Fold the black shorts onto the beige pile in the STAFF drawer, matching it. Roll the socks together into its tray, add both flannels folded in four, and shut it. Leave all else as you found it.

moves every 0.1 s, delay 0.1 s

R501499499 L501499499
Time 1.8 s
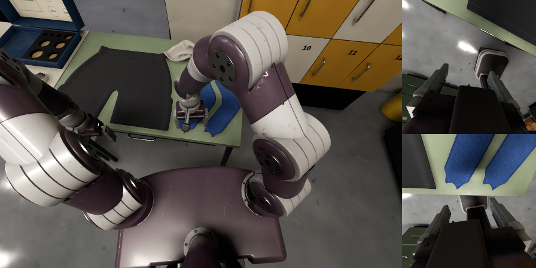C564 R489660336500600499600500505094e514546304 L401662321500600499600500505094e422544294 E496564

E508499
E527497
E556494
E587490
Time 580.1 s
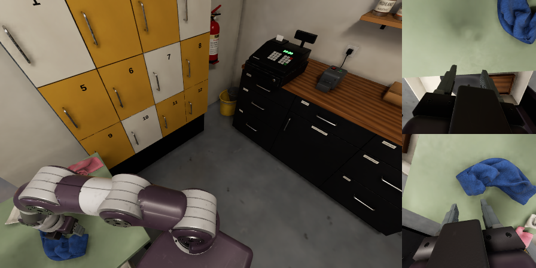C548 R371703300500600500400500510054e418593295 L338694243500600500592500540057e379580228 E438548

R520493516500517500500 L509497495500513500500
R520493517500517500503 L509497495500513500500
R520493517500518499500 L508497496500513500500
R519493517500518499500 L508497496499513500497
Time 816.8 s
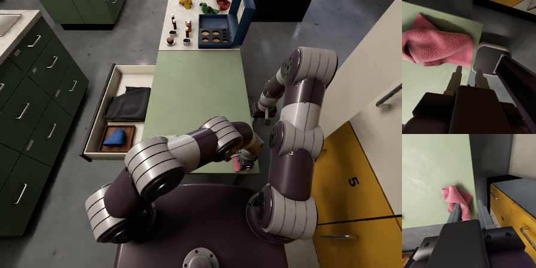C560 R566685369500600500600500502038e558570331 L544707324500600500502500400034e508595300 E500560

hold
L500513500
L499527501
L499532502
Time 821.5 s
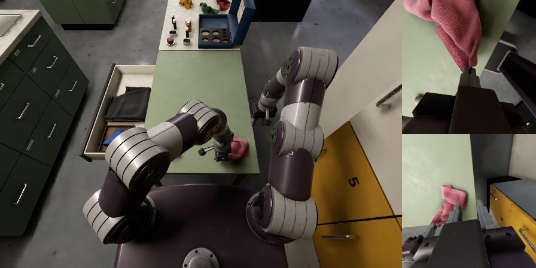C560 R566685369500600500600500507038e558570331 L518710334500600500512500401005e495591310 E500560

R498505492501482499500
R498504493501482499500
R499504493501482500500
R499505493501482500500
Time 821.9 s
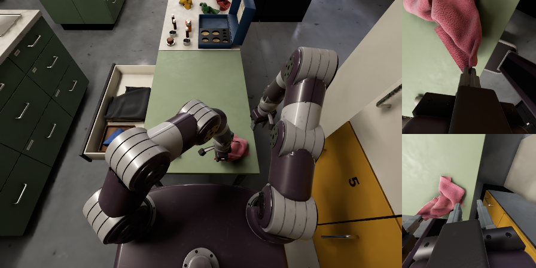C560 R566688366500600502594499534038e558570331 L518710334500600500512500401005e495591310 E500560

R499505492501482499500
R499505492501482499500
R499504493501482500500
R498504493501482500500
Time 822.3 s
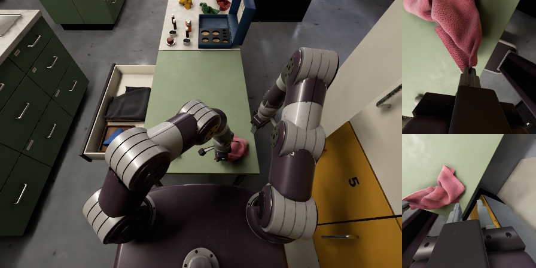C560 R566691363500600503581498559038e559571331 L518710334500600500512500401005e495591310 E500560

R498505493501482499500
R499505493501482499500
R499505493501482500500
R498504493501483500500
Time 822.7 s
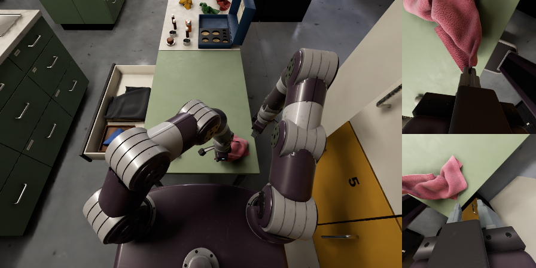C560 R565693361499600505561497579038e560571331 L518710334500600500512500401005e495591310 E500560

R498504492501483499500
R499505493501482499500
R499505493501482500500
R498505492501482500500
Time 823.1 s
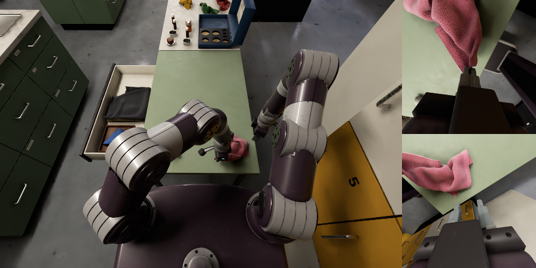C560 R565696358498600506537495593038e561573332 L518710334500600500512500401005e495591310 E500560

R498505492501482499500
R499504493501482499500
R499504493501482500497
R499505493501482500500
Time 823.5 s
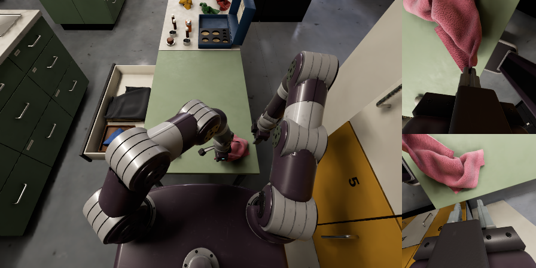C560 R565698355497600506510494599038e562574332 L518710334500600500512500401005e495591310 E500560

R499505492501481500500
R498505492501481500500
R498504493502481499500
R498504492502482499500
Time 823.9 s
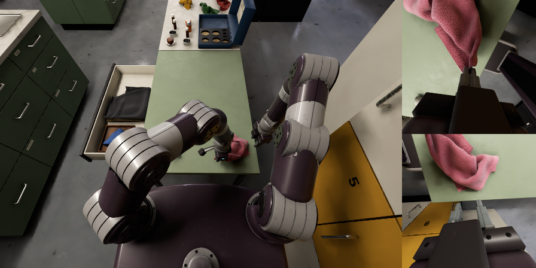C560 R565701352495600506482493598035e563576333 L518710334500600500512500401005e495591310 E500560

R498505491501482500500
R498505491501481500500
R498505490501482500500
R498505490501482500500
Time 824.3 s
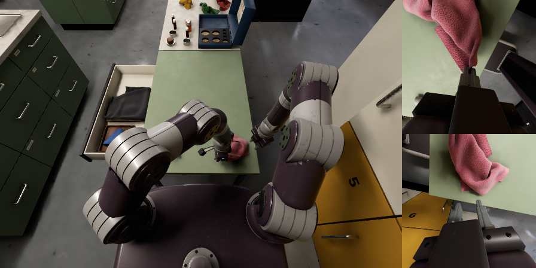C560 R564703350494600507455491589035e563579328 L518710334500600500512500401005e495591310 E500560

R498505490501482499500
R498505491501482499500
R498505492500482500500
R499505492500483500500
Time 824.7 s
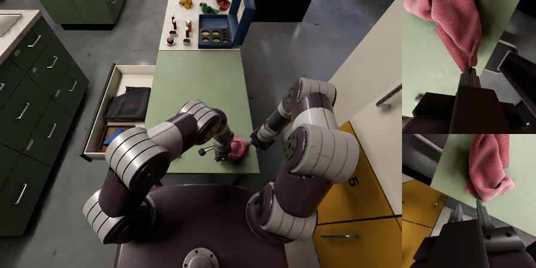C560 R564706347493600507432490573035e561583319 L518710334500600500512500401005e495591310 E500560

R498505492500485498500
R498503494500490498500
hold
hold
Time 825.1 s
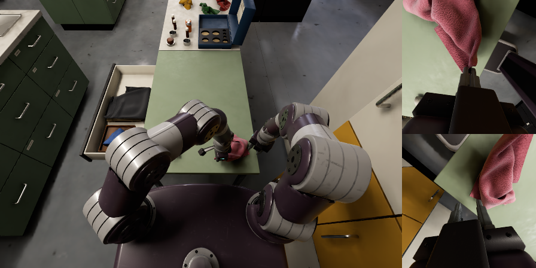C560 R564708345493600505418491556035e557591307 L518710334500600500512500401005e495591310 E500560

hold
hold
hold
R495514500501504501500
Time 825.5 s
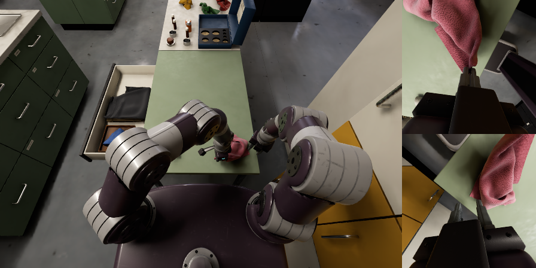C560 R564708344493600505418491556035e557591307 L518710334500600500512500401005e495591310 E500560

R491529503501508502500
R491530504501506501500
R493524504
R495516502e500513509
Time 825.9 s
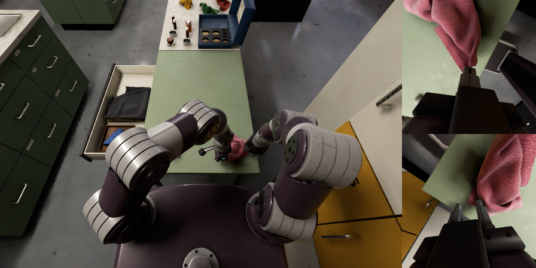C560 R561719346492599506422490562035e557599310 L518710334500600500512500401005e495591310 E500560

R497509500e500507508
R499504499e500504503
R499501498500501500500e500502500
Re499502501
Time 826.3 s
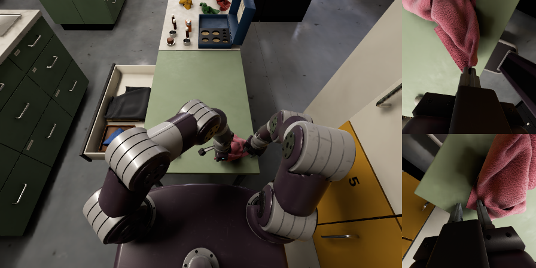C560 R560722347492599507422489562035e557603313 L518710334500600500512500401005e495590310 E500560

hold
hold
R498501499500500500492
R496502501500500500484
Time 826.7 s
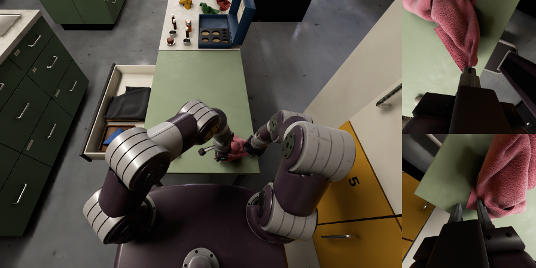C560 R560722347492599507423489563035e557603312 L518710334500600500512500401005e495590310 E500560

R495502501
R496502501500500500492
R496502501e497506496 Le500500501
R496502501500500501496
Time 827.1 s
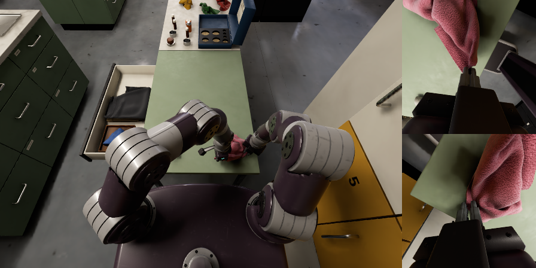C560 R559722348491599508423488563011e557603313 L518710334500600500512500401005e495590310 E500560

R495503501
R496503501501500501500
hold
R498503499
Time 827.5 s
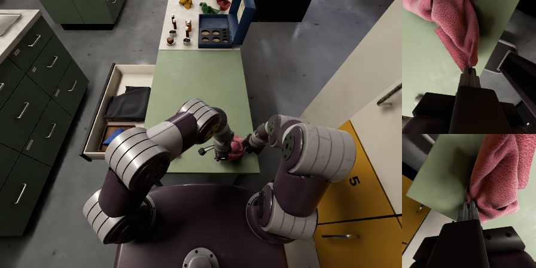C560 R558722349489599509423486562005e556605310 L518709334500600500512500401005e495590311 E500560

hold
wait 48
R502490495498507499500
R505477491496513498500
R507470490496515497500
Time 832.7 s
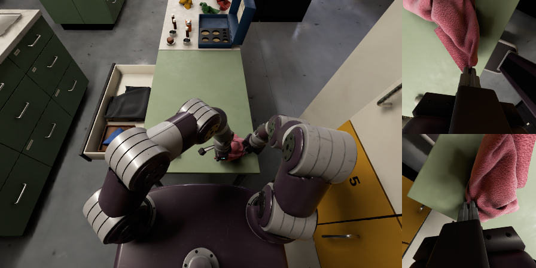C560 R558720348490599509426487566005e555603309 L518709334500600500512500401005e495590310 E500560

R507470490496515497500
R504481493497510498500
hold
hold
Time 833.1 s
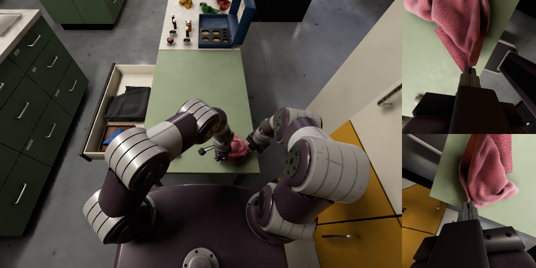C560 R561709345495600505440492579005e555593307 L518709334500600500512500401005e495590311 E500560

hold
hold
R499498498
hold
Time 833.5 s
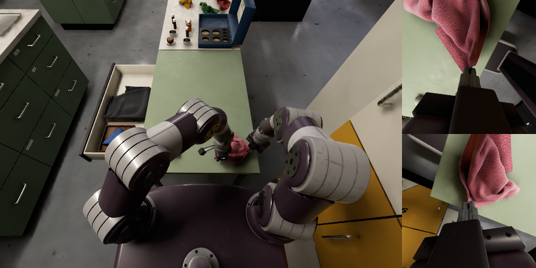C560 R561709345495600505440493580005e555592307 L518709334500600500512500401005e495590310 E500560

R498491500500503500500 L496491503
R496477503500507501500 L491478508501501500500
R495468505500509501500 L487470510502502500500
R494467504499510501500 L487468511502502500500
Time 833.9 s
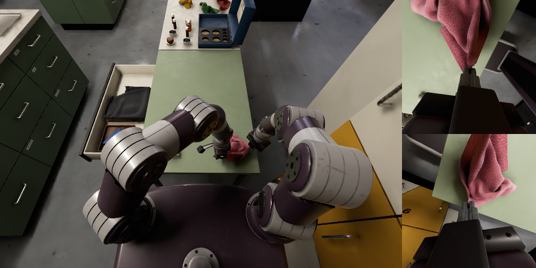C560 R560704346494600505444493583005e554589305 L517705336500600501511501401005e493586310 E500560

R494467504499510501500 L488468512501502500500
R495468504499510501500 L488469512501502501500
R496468505500510501500 L488469512502502501500
R495467504500510501500 L488469511502502500500
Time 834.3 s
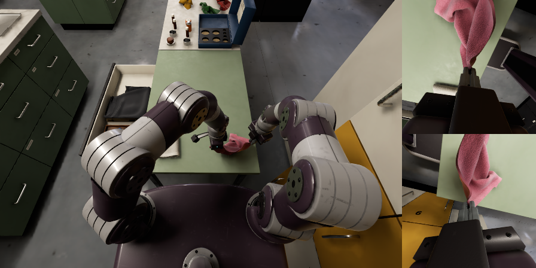C560 R558690348494600505457493590005e553579302 L512691342500600503508503400005e487575310 E500560

R494468507500509502500 L487469514502502500500
R492470512500508503500 L487470517503502501500
R491470516501508503500 L487471520503501501500
R491470516502507503500 L487470521503501501500
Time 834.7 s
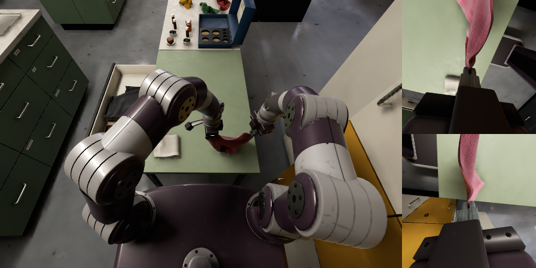C560 R556676352492599507471491595005e551571299 L507677348500600507504507400005e481566308 E500560

R491470516502507503500 L487470520503502501500
R491470515502507503500 L487470520503502500500
R490470515502507504500 L486470520503502500500
R490470516502507504500 L486470520503502501500
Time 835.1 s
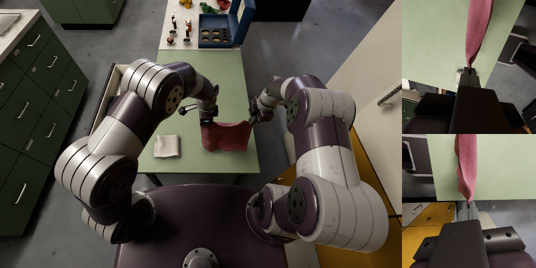C560 R552663360489599511482487598005e550566298 L501664358500599510502510401005e475559307 E500560

R491471516502507503500 L487470520503502501500
R492471516502507503500 L488471520503502500500
R494478512502505503500 L491479514503501500500
R496490504 L495490506
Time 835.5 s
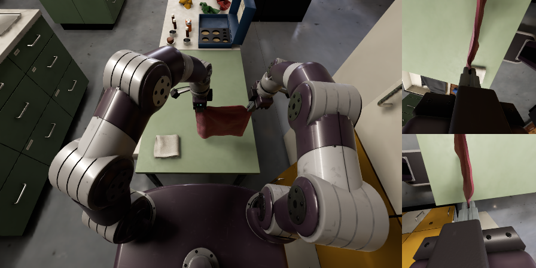C560 R549650367485598515494484598005e549562297 L496651367501599514499514401005e471555307 E500560

hold
hold
hold
hold
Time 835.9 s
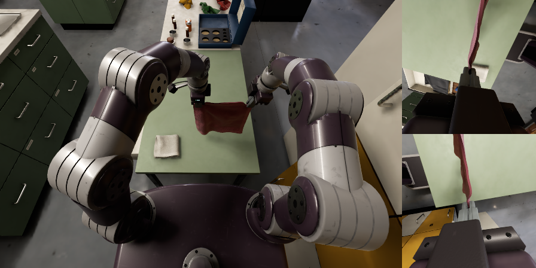C560 R548648369484597516496483598005e549561297 L495649369500599516499516401005e470554307 E500560

hold
R500500499
hold
hold
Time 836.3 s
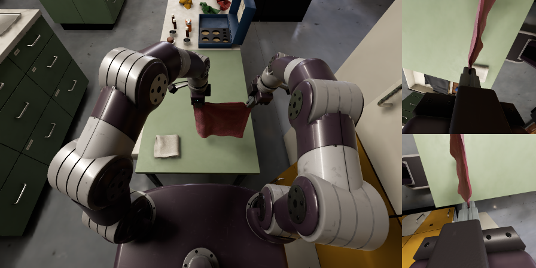C560 R548648369484597516496483598005e549561298 L495649369500599516499516401005e470554307 E500560

hold
hold
hold
hold
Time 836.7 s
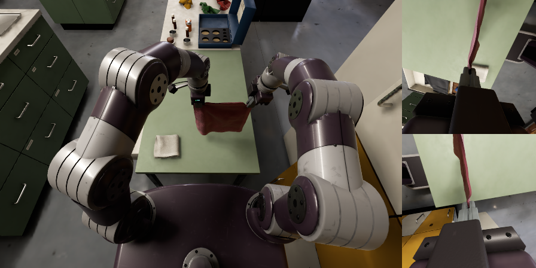C560 R548648369484597516496483598005e549561298 L495649369500599516499516401005e470554307 E500560

hold
hold
hold
hold
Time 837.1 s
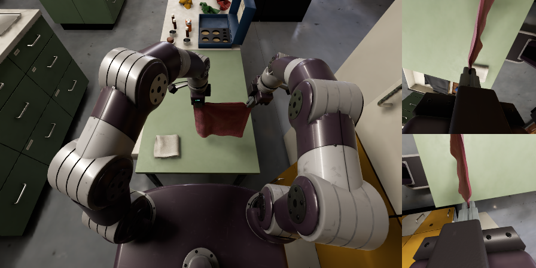C560 R548648369484597516496483598005e549561298 L495649369500599516499516401005e470554307 E500560

hold
hold
hold
hold
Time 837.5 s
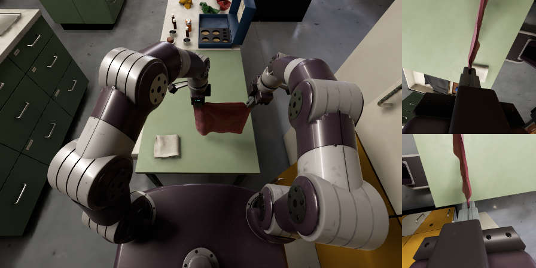C560 R548648369484597516496483598005e549561298 L495649369500599516499516401005e470554307 E500560

hold
hold
hold
hold
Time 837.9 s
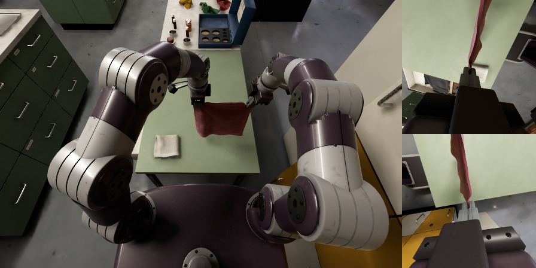C560 R548648369484597516496483598005e549561298 L495649369500599516499516401005e470554307 E500560

hold
hold
hold
hold
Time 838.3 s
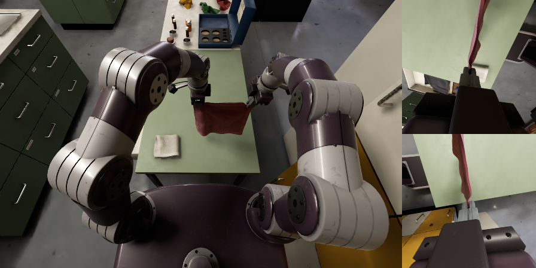C560 R548648369484597516496483598005e549561298 L495649369500599516499516401005e470554307 E500560

hold
hold
hold
hold
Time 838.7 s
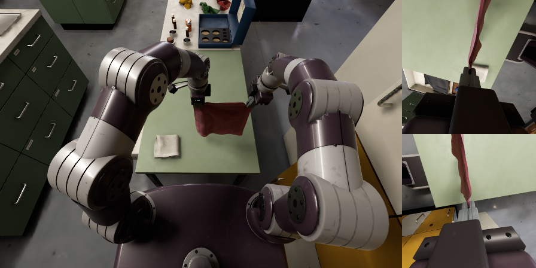C560 R548648369484597516496483598005e549561298 L495649369500599516499516401005e470554307 E500560

hold
R500506509503501501500e502502508 L500506510504501500500
R501513520506501502500e504507515 L500513521507501500500
R502515525508500503500e505510516 L499515526509500500500
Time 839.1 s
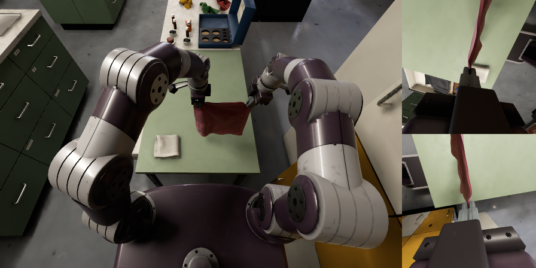C560 R548650371483597518496481598005e549562300 L495651371500598517499517402005e470555309 E500560

R502516523508501503500e505513513 L499515523508500500500e501508505
R501519508503502502500 L499519508504500500500e503511510
R500522492498503501500e501506504 L499523492499500500500e503512506
R499518482496503501500e501505501 L499519482496500500500
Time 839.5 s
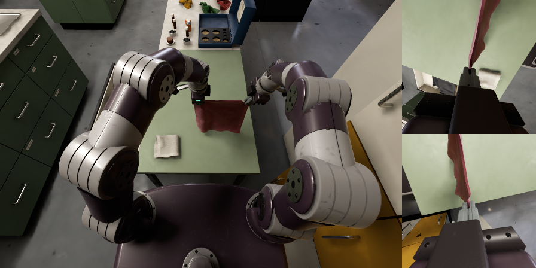C560 R549658378480595525498474597005e551567304 L495658379500597526498526403005e472560312 E500560

R499512477495503501500 L499512478495500500500
R500509476494502500500 L499509476495500500500
R500509476494501500500 L499509476495500500500
R499511475494502500500 L499511475494500500500
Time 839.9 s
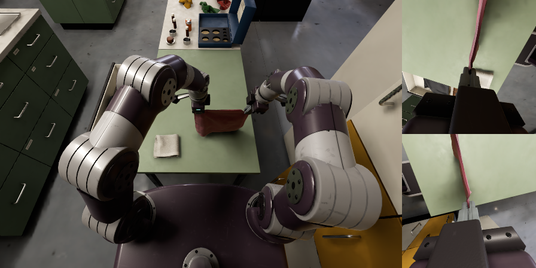C560 R549663370480596519502481598005e551566304 L495664371500598519499519402005e472561312 E500560

R499512474493503500500 L499513473494500500500
R499513473493503500500 L499513472494500500500
R500513472494503500500 L500513473494500500500
R500514472494502500500 L500515473494500500500
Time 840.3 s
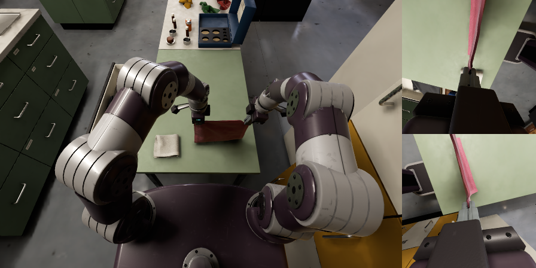C560 R548669359480597510506491599005e551566302 L495670359500599511499511401005e473561310 E500560

R499516473494502500500 L499517472495501500500
R499518473495503500500 L499518472495500500500
R499518473495503500500 L499518473495500500500
R499518474494503500500 L500518474495500499500
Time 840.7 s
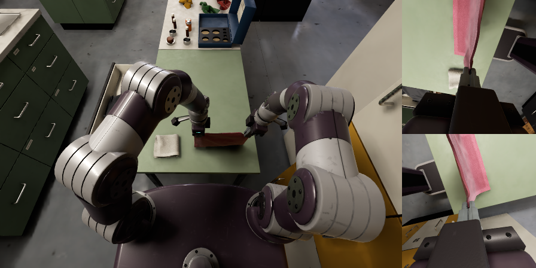C560 R548676347479598503510499599005e552568300 L495678348500600503499503400004e475563310 E500560

R500518475494503500500 L500518476495500499500
R500519476495503500500 L499519477495500500500
R499519477495503500500e503507507 L499519477495500500500
R499519475492504499500 L500519475493500500500
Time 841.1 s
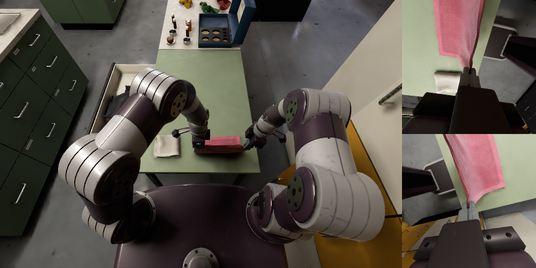C560 R548685336479598496515507599005e553571301 L495686337500600496499496400004e477567310 E500560

R499518475491504499500 L500519475492500500500
R499511484494503499500 L499512484
L499502495498500499500
hold
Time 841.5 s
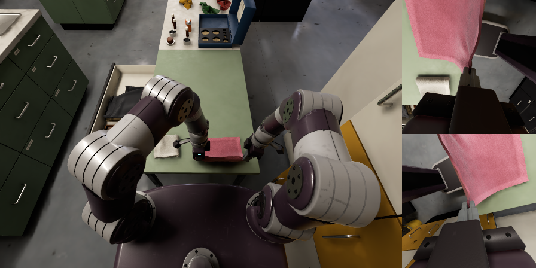C560 R548693327479597486520518596005e553575304 L495695328499599487499487401004e480573311 E500560

R500499499 L499499499
hold
hold
hold
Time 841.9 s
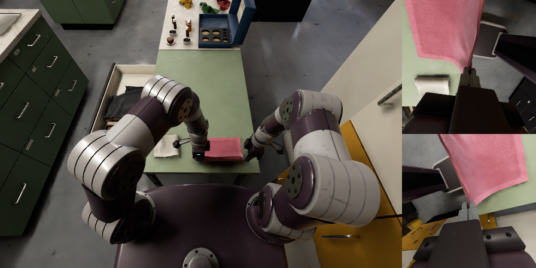C560 R548693327479597486521518596005e554575305 L495694328500599486499486401004e480573312 E500560

R499499499
hold
R499501508499502500500 L499501507498500500500
R499504521496506500500 L499504519496500499500
R499509532493508501500 L498509529494500498500
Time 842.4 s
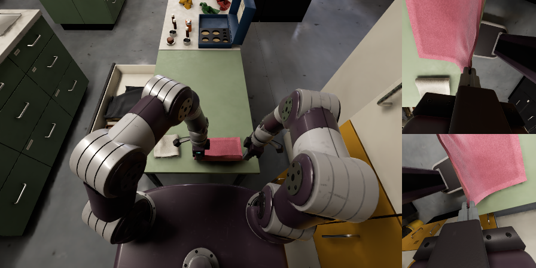C560 R548694330479597485523520595005e554576307 L495695331500599484499484401004e480574314 E500560

R498513538492509501500 L498513534493500498500
R498515534493507501500 L498514530493500499500
R499515526495505501500 L499514523495500500500
R499514521497505500500 L499514518496500500500
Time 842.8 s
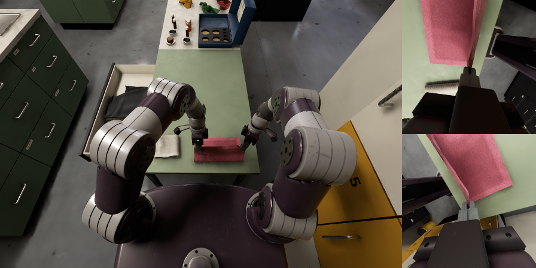C560 R548700344475594476533531589005e555587318 L494701343502596474498474404004e477585323 E500560

R499514521497504500500e502523523 L499514518496500499500e499516509
R499515521496504500500 L499515518497500499500
R499517520496503500500e502526521 L498518518497500500500e498517508
R499517519496503500500 L498518517498500500500
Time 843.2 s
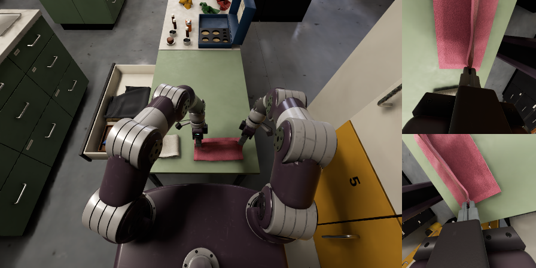C560 R548707354473592472538537585005e556598327 L494708352502595468498468405004e477596330 E500560

R499517518496503500500e502523523 L499517516497500500500e499517505
R499514514498503499500 L499514512
R498511509499502499500e500511514 L499511509
R499508507500502499500 L499509506
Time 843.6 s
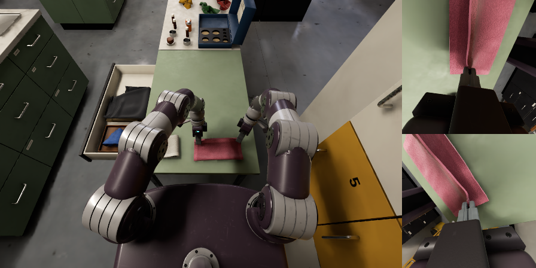C560 R547715361472590467542542581005e556609335 L494716358502594465498465406004e477608335 E500560

R499507506500502498500 L499507505
R499507508500502498500 L499507506
R499508504499502499500 L499508505
R499504500
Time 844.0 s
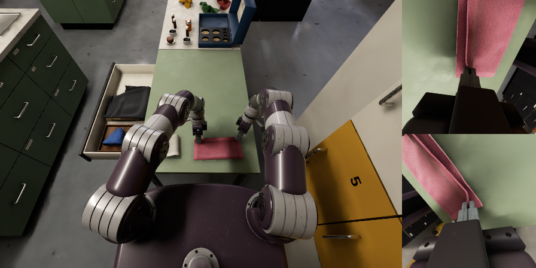C560 R547718365473591467545542579005e556612340 L494718362502594466498466406004e476613337 E500560

hold
hold
hold
hold
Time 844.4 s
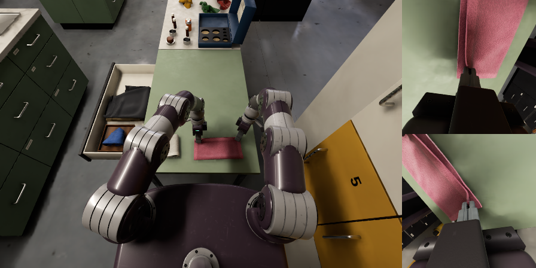C560 R547718365473591467545542579005e556613340 L494719362502594466498466406004e476614337 E500560

hold
hold
L499499499
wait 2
R498499499501500499513 L499499498501500500514e501496503
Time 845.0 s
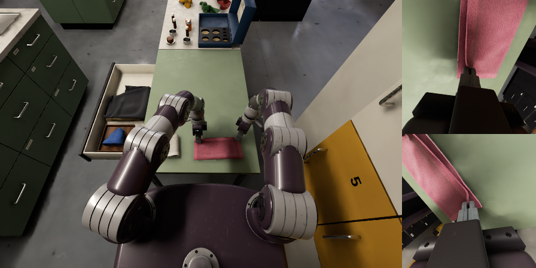C560 R547718365473591467545542579005e556612340 L494719362502594466498466406004e476614337 E500560

R498499501502500498515 L500499498503500500516
R500497506504500497500e497494503 L500498503505500500500
R503495511506500495500e497490504 L499496510508500501500
R505495514508500494500 L499495515510500501500
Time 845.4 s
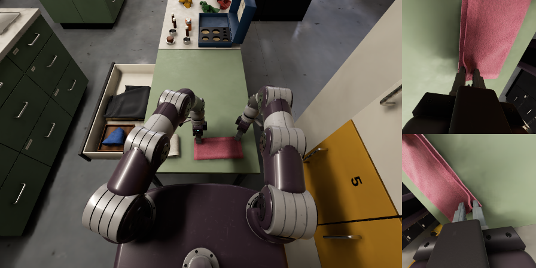C560 R547717367477593471547537580020e555610341 L494719363502596472498472404020e477610338 E500560

R505492515509500493506 L500492516511500501506
R504482512511500491500 L499482513513500501500
R502471508512501490505 L497471509514499501504
R497466502510506492500 L489465505511495501500
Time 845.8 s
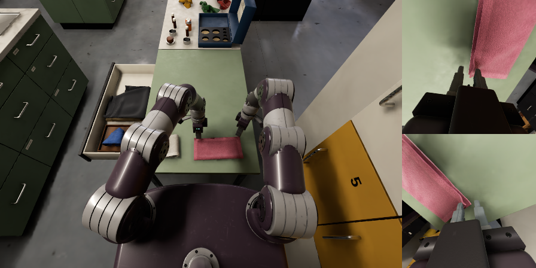C560 R550712373488598486550518584031e553602341 L494713370501599490499490401031e478602336 E500560

R493466496507511493504 L480464503506491501505
R491467495506513493500 L475464504503489501500
R491470495506512494500 L476466504502489501500
R494481496503508497500 L485479502501493501500
